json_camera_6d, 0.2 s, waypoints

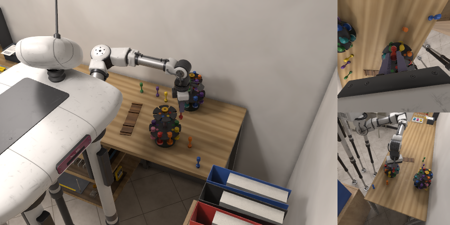R 60 -21 1565, 1 73 68, 11 68 -73, 17. Base. Camera 1256, 0 -73 -68
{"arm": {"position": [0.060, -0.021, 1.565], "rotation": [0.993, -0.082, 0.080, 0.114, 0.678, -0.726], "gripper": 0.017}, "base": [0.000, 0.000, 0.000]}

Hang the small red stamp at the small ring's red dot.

{"arm": {"position": [0.056, -0.022, 1.564], "rotation": [0.993, -0.078, 0.085, 0.115, 0.676, -0.728], "gripper": 0.008}, "base": [0.000, 0.000, 0.000]}
